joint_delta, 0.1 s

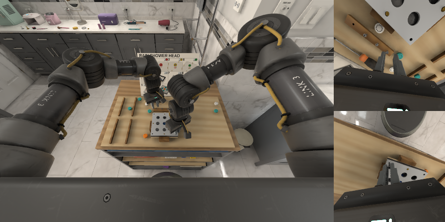R joints 101 2 -116 121 -63 -3 -7, 375 -51 114, 0 0 -100, -54 84 0, 8. L joints 89 5 -108 73 -72 3 7, 574 76 75, 3 1 -100, -47 88 0, 22. Torso joints 821. Base. Head 0 54. Camera 123 0 647, 58 0 -81, 0 -100 0

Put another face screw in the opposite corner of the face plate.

R500500500499500500499492 L491488503457496519513500 B500500500
